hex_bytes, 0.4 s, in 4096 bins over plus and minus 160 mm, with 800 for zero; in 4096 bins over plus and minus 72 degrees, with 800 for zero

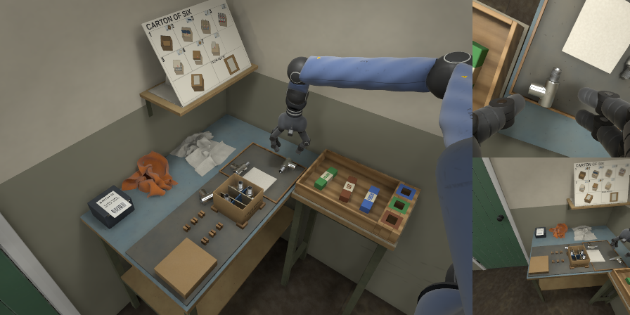R 213 841 1004, -1 100 6, -96 -3 29, 64, tips 0 -44 177, 15 42 178, -15 42 178. Base. Camera 988, 0 67 75, 100 0 0

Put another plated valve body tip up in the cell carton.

6EF75EB378327DD9AB935800800800800800800800800800800800800
